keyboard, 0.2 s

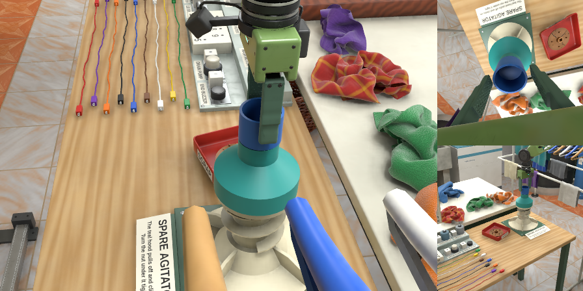R 59 376 517, 0 100 0, -12 0 99, 74. Camera 665, 1 64 77, 100 -1 0

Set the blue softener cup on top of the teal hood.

> a10 r32 s1 z10
